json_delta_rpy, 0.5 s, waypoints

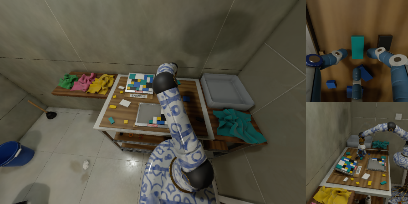R 598 91 55, 0 -2 -100, 87 -49 0, 42, tips 0 -29 147, 25 14 147, -25 14 147. Base. Head 6 53. Camera 14 159 703, 60 6 -80, 11 -99 0

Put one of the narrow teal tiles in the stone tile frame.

{"arm": {"position": {"x": -0.4, "y": 0.8, "z": -29.0}, "rotation": {"roll": 0.3, "pitch": -0.5, "yaw": 0.2}, "thumb": {"thumb_x": 0.0, "thumb_y": 0.8, "thumb_z": 0.3}, "index": {"index_x": 0.0, "index_y": -0.1, "index_z": 0.1}, "middle": {"middle_x": 0.4, "middle_y": 0.3, "middle_z": 0.1}}, "base": {"forward": 0.2, "left": 0.1, "turn_left": 0.0}}
